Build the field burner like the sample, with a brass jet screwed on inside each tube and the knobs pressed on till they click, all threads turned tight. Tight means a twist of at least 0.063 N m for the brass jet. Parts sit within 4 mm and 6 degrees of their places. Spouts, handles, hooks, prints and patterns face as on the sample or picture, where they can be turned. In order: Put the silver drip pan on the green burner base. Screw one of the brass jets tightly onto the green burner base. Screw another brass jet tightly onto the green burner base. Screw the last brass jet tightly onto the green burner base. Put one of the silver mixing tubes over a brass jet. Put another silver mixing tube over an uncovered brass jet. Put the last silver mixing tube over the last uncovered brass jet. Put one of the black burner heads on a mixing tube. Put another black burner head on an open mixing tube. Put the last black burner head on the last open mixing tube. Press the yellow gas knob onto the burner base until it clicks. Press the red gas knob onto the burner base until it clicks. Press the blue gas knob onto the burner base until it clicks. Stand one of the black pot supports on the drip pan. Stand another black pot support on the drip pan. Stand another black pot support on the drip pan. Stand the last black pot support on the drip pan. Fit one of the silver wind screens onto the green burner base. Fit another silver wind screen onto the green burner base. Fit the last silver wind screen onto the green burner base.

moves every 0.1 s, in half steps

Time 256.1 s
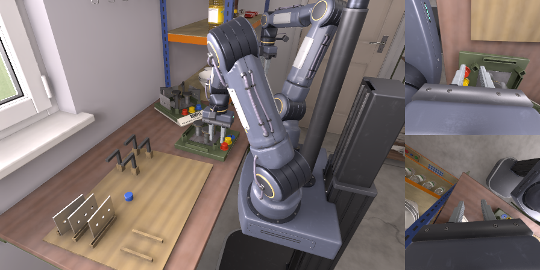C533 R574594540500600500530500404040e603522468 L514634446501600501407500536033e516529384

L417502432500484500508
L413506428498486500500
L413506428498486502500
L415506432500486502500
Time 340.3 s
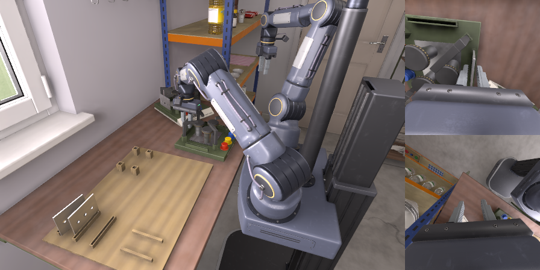C533 R574594540500600500530500404040e603522468 L484640483500600499408500540019e504552414

L502486496
L502468496
L500440498
L500418496
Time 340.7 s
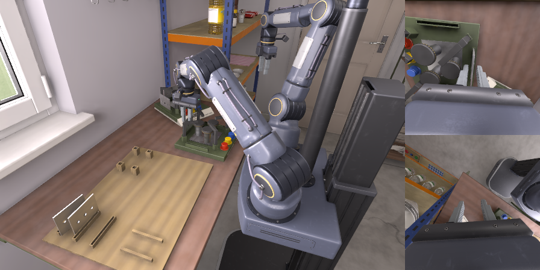C533 R574595540500600500530500404040e603522468 L484631483500600500408500540019e505550412

L493422484
L483444467
L465468443500502500500
L455488426
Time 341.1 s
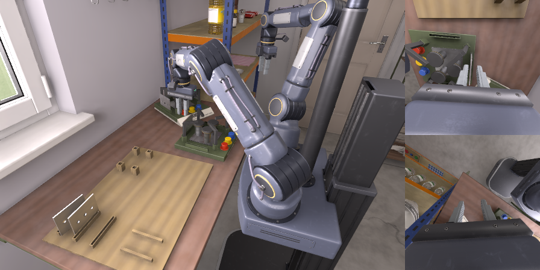C533 R574595540500600500530500404040e603522468 L479621475500600500409500540019e506545405

L446500414
L444502408
L444502408500502500500
L442502408
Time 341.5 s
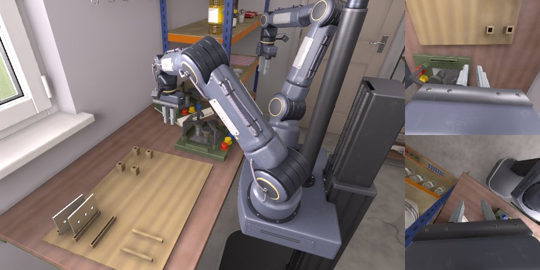C533 R574595540500600500530500404040e603522468 L467621456500600500409500541019e502540391

L442502406
L444502408
L444502408500502500500
L444502408
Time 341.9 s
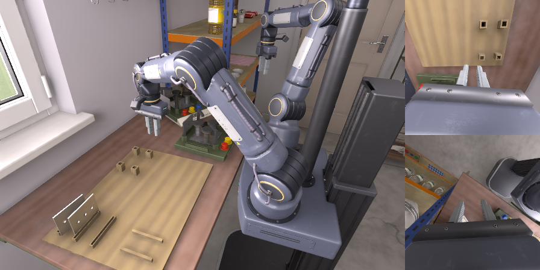C533 R574594540500600500530500404040e603522468 L455622437500600500409500542019e500539378

L444502410
L444502410
L442502408
L442500408500502500500
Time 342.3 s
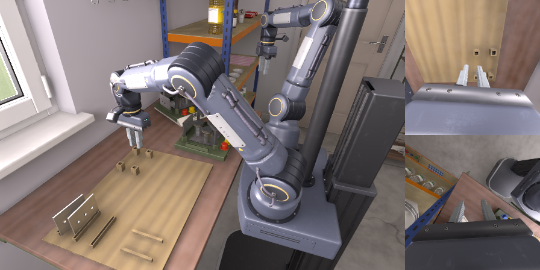C533 R574594540500600500530500404040e603522468 L443623418500600500409500542019e498539369

L444502408
L444502406
L444502410
L444502410500502502500
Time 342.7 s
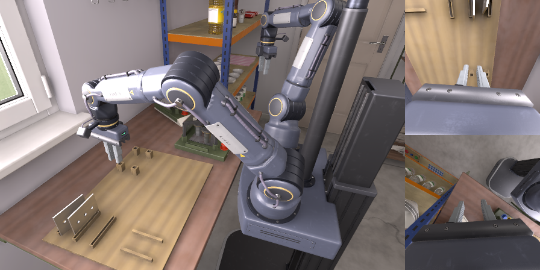C533 R574594540500600500530500404040e603522468 L431624399501600500410500543019e495542361

L444502410
L444502410
L444502410
L444502408498502500500
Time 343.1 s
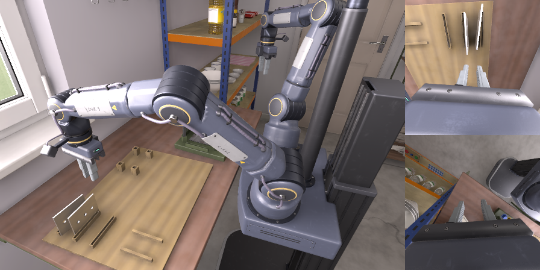C533 R574594539500600500530500404040e603522468 L419624379500600500410500544019e491546355

L446502414
L448504418
L459510432
L472518451
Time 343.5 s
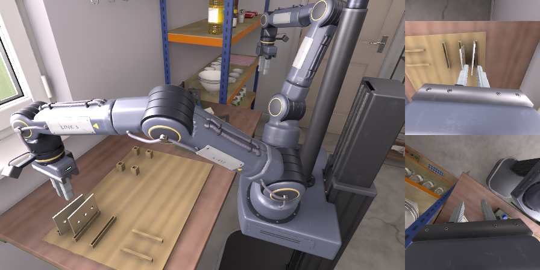C533 R574594539500600500530500404040e603522468 L409626363501600500411501545019e485554351

L485522475
L494522490
L500516500
hold
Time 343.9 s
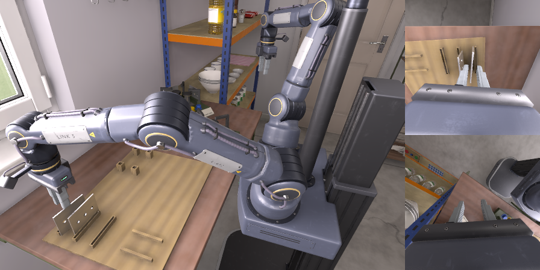C533 R574594539500600500530500404040e603522468 L407630361500600500411501545019e483557350

L502500500
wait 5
L504498502
hold
L502498500
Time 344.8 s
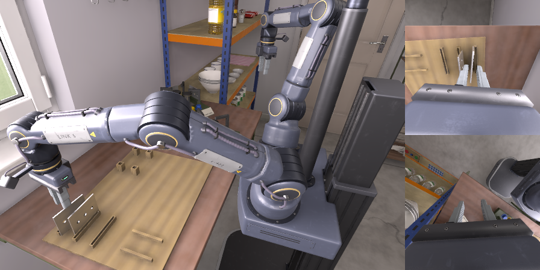C533 R574594539500600500530500404040e603522468 L407630362500600500411500545019e484557350

hold
L502502500
L504512500
L506526500502500500500
L506536500
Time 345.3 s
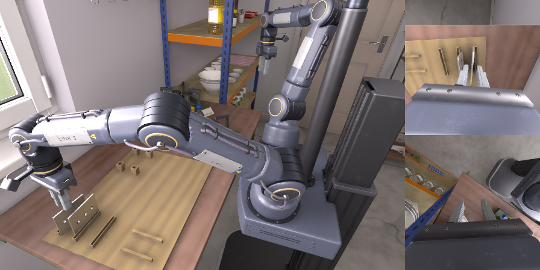C533 R574594539500600500530500404040e603522468 L408633362500600500411500545019e483558350

L502542500
L502540500
L502536500
L502526500
